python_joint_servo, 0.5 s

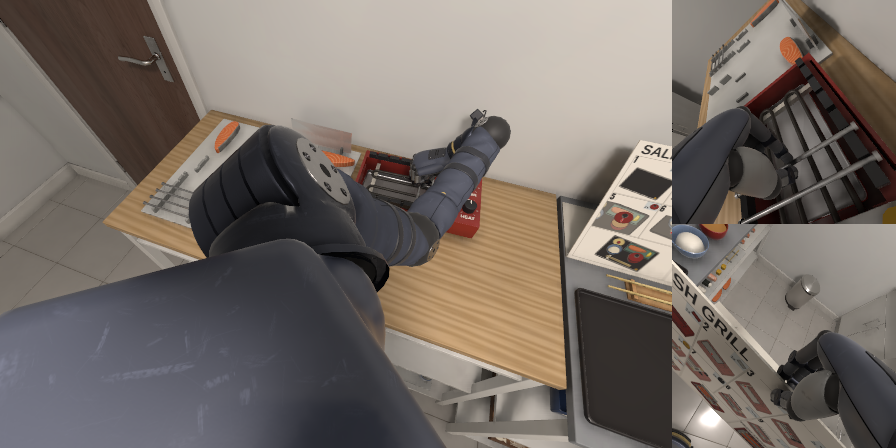R joints -4 124 7 125 93 -68 85, 417 -375 384, -16 14 -98, 73 -65 -21, 0, tips 15 39 124, 21 54 125, 4 50 126, -12 46 121, -27 50 109. L joints 37 9 33 64 -49 -112 103, 455 523 81, -1 -1 -100, 84 -54 0, 0, tips 15 -37 124, 16 -55 126, 7 -45 65, -10 -42 58, -21 -41 52. Torso joints 847. Base. Head 73 56. Camera 72 67 696, 17 53 -83, 95 -30 0
right.servo_j([-0.076, 2.165, 0.118, 2.189, 1.625, -1.189, 1.484])
right.gripper.move(0.000)
right.move_thumb(0.015, 0.039, 0.124)
right.move_index(0.021, 0.054, 0.125)
right.move_middle(0.004, 0.050, 0.126)
right.move_ring(-0.012, 0.046, 0.121)
right.move_little(-0.027, 0.050, 0.109)
left.servo_j([0.638, 0.157, 0.578, 1.111, -0.856, -1.948, 1.793])
left.gripper.move(0.000)
left.move_thumb(0.015, -0.037, 0.124)
left.move_index(0.016, -0.055, 0.126)
left.move_middle(0.007, -0.045, 0.065)
left.move_ring(-0.010, -0.042, 0.058)
left.move_little(-0.021, -0.041, 0.052)
torso.move(0.847)
base.move(0.000, 0.000, 0.000)
head.move(1.266, 0.978)

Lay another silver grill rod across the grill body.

right.servo_j([-0.074, 2.166, 0.119, 2.189, 1.627, -1.190, 1.483])
right.move_thumb(0.015, 0.054, 0.118)
right.move_index(0.020, 0.045, 0.121)
right.move_middle(0.004, 0.045, 0.124)
right.move_ring(-0.012, 0.043, 0.120)
right.move_little(-0.027, 0.049, 0.109)
left.servo_j([0.638, 0.157, 0.579, 1.112, -0.856, -1.948, 1.793])
left.gripper.move(0.005)
left.move_thumb(0.015, -0.032, 0.124)
left.move_index(0.015, -0.060, 0.126)
left.move_middle(0.007, -0.044, 0.067)
left.move_ring(-0.010, -0.042, 0.059)
left.move_little(-0.021, -0.041, 0.054)
head.move(1.265, 0.978)
